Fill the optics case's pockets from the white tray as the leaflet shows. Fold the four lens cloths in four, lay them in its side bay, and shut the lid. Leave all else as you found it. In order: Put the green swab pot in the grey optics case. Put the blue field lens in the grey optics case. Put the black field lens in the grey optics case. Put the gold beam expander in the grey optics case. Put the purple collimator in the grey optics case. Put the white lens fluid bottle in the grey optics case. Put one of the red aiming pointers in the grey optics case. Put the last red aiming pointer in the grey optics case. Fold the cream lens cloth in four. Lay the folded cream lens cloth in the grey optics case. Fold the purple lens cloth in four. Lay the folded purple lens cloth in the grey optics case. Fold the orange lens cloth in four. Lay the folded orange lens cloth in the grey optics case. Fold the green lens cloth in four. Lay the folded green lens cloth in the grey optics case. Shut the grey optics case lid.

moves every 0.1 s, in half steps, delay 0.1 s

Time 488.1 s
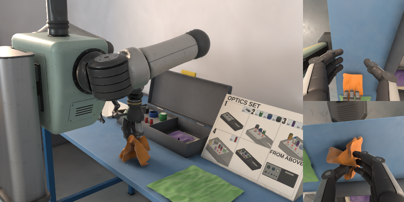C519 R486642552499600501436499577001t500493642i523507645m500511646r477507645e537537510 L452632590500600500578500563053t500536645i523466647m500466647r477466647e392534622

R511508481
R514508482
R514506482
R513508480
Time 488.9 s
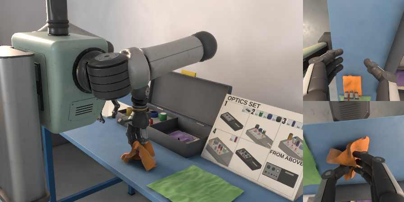C519 R491646545499600501436499577001t500493642i523507645m500511646r477507645e542539505 L452632590500600500578500563053t500536645i523466647m500466647r477466647e392534623

hold
hold
hold
hold
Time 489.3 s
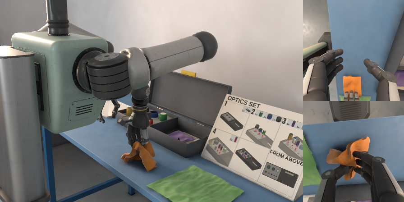C519 R491646545499600501436499577001t500493642i523507645m500511646r477507645e542539505 L452632590500600500578500563053t500536645i523466647m500466647r477466647e392534623

R500500497
R500504497
R501510494
R501516494
R502518496
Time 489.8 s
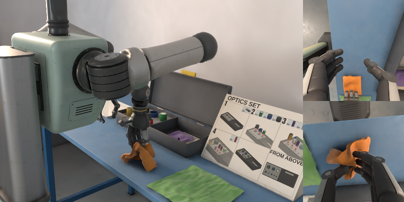C519 R491647545499600501436499577001t500493642i523507645m500511646r477507645e542540505 L452632590500600500578500563053t500536645i523466647m500466647r477466647e392534623

R500520497
R501520494
R501522494
R501520494
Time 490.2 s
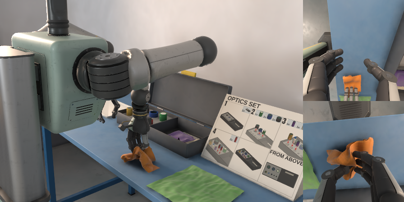C519 R492652544499600500436499577001t500493642i523507645m500511646r477507645e542544505 L452632590500600500578500563053t500536645i523466647m500466647r477466647e392534623

R501520494
R501520494
R499516496
R500510497
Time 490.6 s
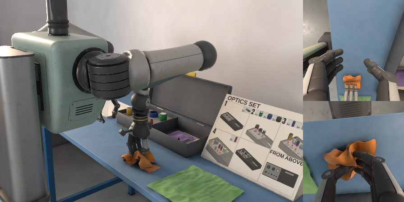C519 R492656544499600500436499577001t500493642i523507645m500511646r477507645e542547506 L452632590500600500578500563053t500536645i523466647m500466647r477466647e392534623

hold
hold
hold
hold
R500502497
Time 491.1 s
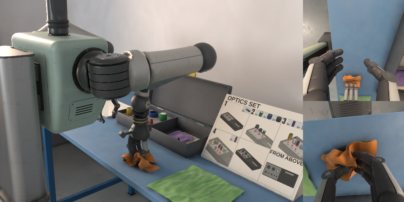C519 R492658544499600501436499577001t500493642i523507645m500511646r477507645e542548506 L452632590500600500578500563053t500536645i523466647m500466647r477466647e392534623

R500506497t500502499i500500501m500496498r500501500
R499508498t500496502i500504502m500500499r500505501
R499506498t500492503i500506502m500501500r500506502
R500504497t500488503i500509501m500505500r500509501
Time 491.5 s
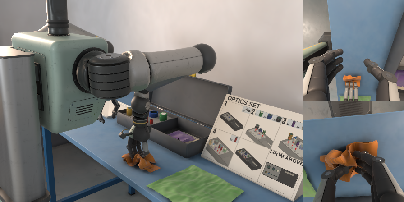C519 R492660544499600501436499577003t500490643i523510646m500512646r477510646e542549506 L452632590500600500578500563053t500536645i523466647m500466647r477466647e392534623

R500504497t500492503i500504501m500502501r500503501
Rt500493501i500505500m500504500r500505500
R500502497t500493500i500506500m500506500r500506500e497498502
Rm500506500e498494504
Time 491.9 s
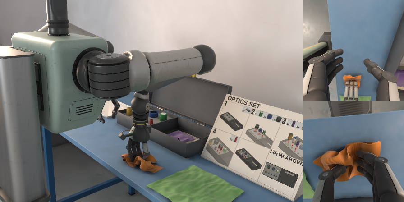C519 R492661544500600501436499577017t500481645i523517647m500516646r477517646e542549507 L452632590500600500578500563053t500536645i523466647m500466647r477466647e392535622

hold
hold
Ri500502500m500502500r500502500
Rt500497500i500504500m500504500r500504500
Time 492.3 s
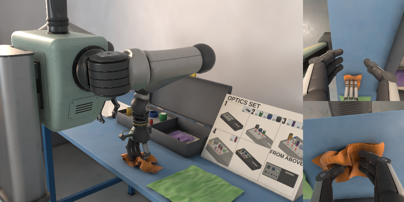C519 R492661544499600501436499577025t500478645i523521647m500521647r477520646e541549507 L452632590500600500578500563053t500536645i523466647m500466647r477466647e393534623

Ri500503500m500503500
hold
Rt500498500i500501500m500501500
Rt500496500i500504500m500504500r500503500
Rr500503500
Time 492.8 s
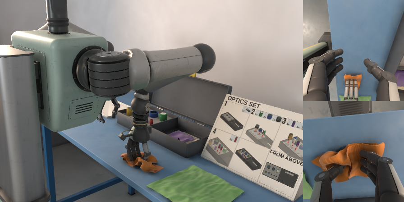C519 R492661544499600501436499577031t500475645i523524647m500524647r477524646e541549507 L452632590500600500578500563053t500536645i523466647m500466647r477466647e393534623

hold
Ri500501500m500501500
Rt500496500i500503500m500503500r500504500
Ri500503500m500503500
hold
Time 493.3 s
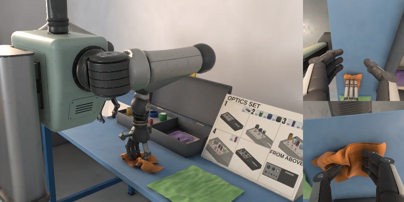C519 R492661544499600501436499577038t500471645i523527647m500527647r477527647e541549507 L452632590500600500578500563053t500536645i523466647m500466647r477466647e393534623

hold
hold
Rt500498500i500502500m500501500r500501500
Rt500496500i500504500m500504500r500503500
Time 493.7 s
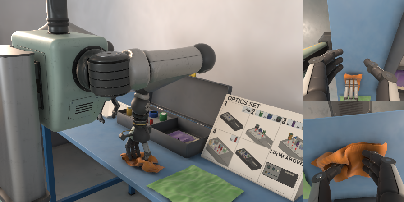C519 R492661544499600501436499577044t500468645i523530647m500530647r477530647e541549507 L452632590500600500578500563053t500536645i523466647m500466647r477466647e393534623

R499496496
hold
Rm500501500
R499496498t500496500i500504500m500503500r500504500
R499490498t500498500i500501500m500501500r500502500
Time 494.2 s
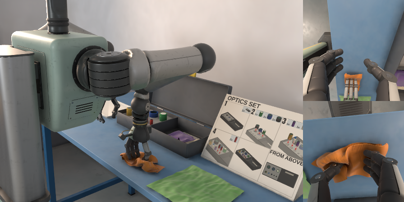C519 R492660544499600501436499577050t500465645i523533647m500533647r477533647e542548507 L452632590500600500578500563053t500536645i523466647m500466647r477466647e393534623

R500482497t500495500i500504500m500505500r500505500
R500476497t500498500i500501500m500502500r500502500
R500468497t500496500i500504500m500505500r500504500
R500462497t500499500i500502500m500501500r500501500
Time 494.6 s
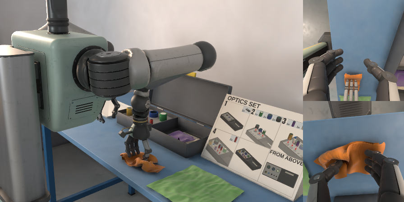C519 R492656544499600501436499577057t500462645i523536647m500537647r477537647e542545506 L452632590500600500578500563053t500536645i523466647m500466647r477466647e393534623

R500458497t500496500i500504500m500503500r500503500
R500456497t500498500i500502500m500501500r500501500
R500456497t500497500i500502500m500503500r500503500
R500460497m500501500r500502500
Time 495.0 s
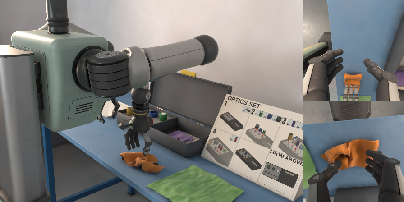C519 R492647544500600501436499577062t500459645i523539647m500539647r477539646e543539504 L452632590500600500578500563053t500536645i523466647m500466647r477466647e393534623

R499470498i500502500m500502500r500502500
R500480497
R500488497i500501500
hold
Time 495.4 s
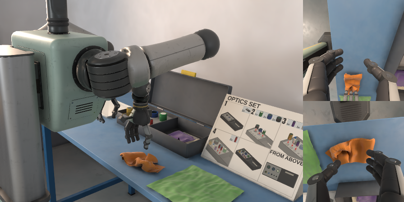C519 R492641544499600501436499577065t500458645i523541647m500541647r477540646e543536503 L452632590500600500578500563053t500536645i523466647m500466647r477466647e393534623

hold
hold
R504500495500492500500t500496500i500503500m500503500r500503500 L505500491498500501500t500502500i500498500m500498500r500498500
R510498490500484500500t500494500i500505500m500505500r500506500 L511502484498500504500m500499500
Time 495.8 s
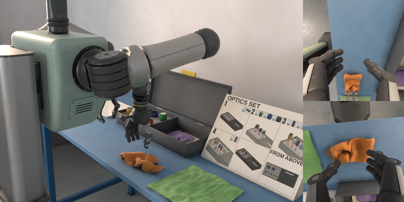C519 R492641544499600500434499575066t500457645i523541647m500541647r477541646e543536502 L452632590500600499578501563053t500536645i523466647m500465647r477466647e393534623

R516496485500476500500i500505500m500505500 L517504479496500505500t500504500i500496500m500496500r500496500
R521496481500470500500 L523504477496500505500t500501500i500499500m500499500r500499500
R524498482500468500500 L523504474496500505500t500504500i500496500m500496500r500496500
R524498482500468500500 L522506473495498506500t500502500i500499500m500499500r500499500
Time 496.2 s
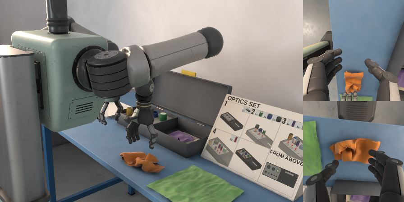C519 R496641541499600500420499560075t500453645i523546647m500546647r477546646e546534498 L456634585495600496577506563058t500538645i523463647m500463647r477463647e402534622

R521496481500468500500 L520506474495500506500t500505500i500495500m500495500r500495500
R521496481502468499500 L522504476494500505500t500501500i500499500m500499500r500499500
R521496481502468499500e507484480 L522506476495500504500t500504500i500496500m500496500r500496500
R519498483499468498500e508484481 L522506476496500505500t500502500i500499500m500499500r500499500
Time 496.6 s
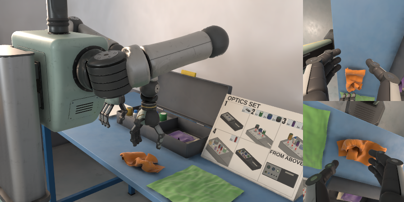C519 R501640537500600501408500538076t500452645i523546647m500546647r477546646e548532493 L461635580491599492577512563064t500541645i523460647m500460647r477460647e411535621

R519498485499468498500 L522504476495500506500t500505500i500495500m500495500r500495500
R516500485498468501500 L522506476495498506500t500506500i500495500m500495500r500495500
R513500487499468506500 L522506476495498506500t500505500
R511502489497470510500 L520506474495500506500e540500487
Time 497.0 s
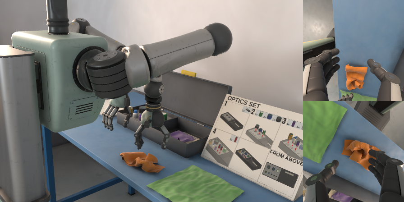C519 R505640534499600499401499517076t500452645i523546647m500546647r477546646e549531490 L466637575486598489576518563073t500546645i523456647m500456647r477456647e417536619

R508504491499470511500 L520506474495500504500e537502486
R505506491499470511500 L522506476495500504500
R504506492497470510500 L522506476495500506500
R505506494496470511500 L520506477495500506500
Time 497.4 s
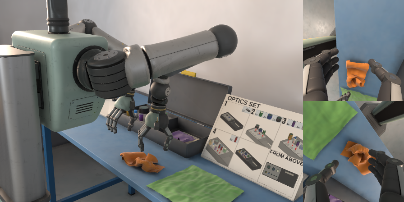C519 R507641532491600497401491494076t500452645i523546647m500546647r477546646e552532485 L471638570482597485575523562076t500548645i523454647m500454647r477455647e425537617

R504504492496470511500 L520506477496500505500
R504506492499470511500 L520510477495500506500
R504506492499470511500 L518512478494498505500
R504506492497470510500 L517512479495498504500
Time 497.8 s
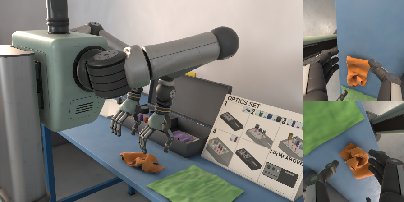C519 R508643531483598491407481469076t500452645i523546647m500546647r477546646e553533484 L476641565477595481573530562076t500548645i523454647m500454647r477455647e435541613

R504504495497470510500e496494508 L515514481
R504504495496470511500 L514518482
R505504494496470511500 L514520482
R504506492499470511500 L512522483
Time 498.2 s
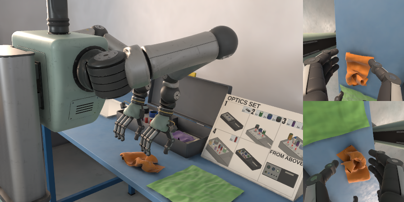C519 R509644530479596484418473449076t500452645i523546647m500546647r477546646e552533486 L479645561476595480572531561076t500548645i523454647m500454647r477455647e440544610

R502506493499476508500 L509518488
R501502494499486506500 L505512494
R498500497500492503500 L501504494
L498500497
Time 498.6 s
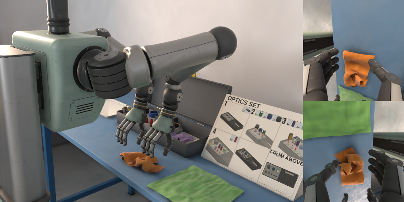C519 R510645528476595480427469439076t500452645i523546647m500546647r477546646e552533486 L481648559476595480573531561076t500548645i523454647m500454647r477455647e442546609

hold
hold
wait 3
L496500501
hold
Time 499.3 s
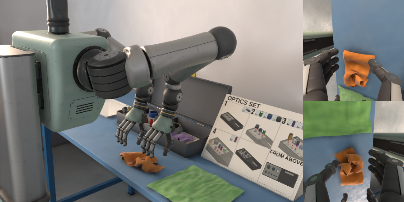C519 R510645528476595480427469439076t500452645i523546647m500546647r477546646e551533487 L481648559476595480573531561076t500548645i523454647m500454647r477455647e442546609

L497498500
hold
hold
R497506500 L500506497
R496516501 L503514498
